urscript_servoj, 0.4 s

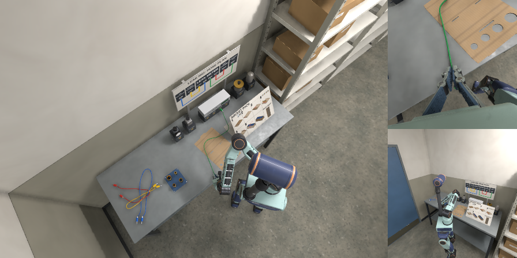R joints -60 62 62 133 -102 81 155, 8 396 907, 43 32 -84, 60 -80 1, 3. Torso joints 428. Base. Camera -347 354 2737, 35 16 -92, 28 -96 -6
servoj([-1.0515, 1.0862, 1.0899, 2.3297, -1.7862, 1.4124, 2.7061])
rq_move(249)
set_torso([0.428])
set_base([0.000, 0.000, 0.0000])

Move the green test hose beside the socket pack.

servoj([-1.0445, 1.0710, 1.1056, 2.3378, -1.7696, 1.4132, 2.7016])
rq_move(255)
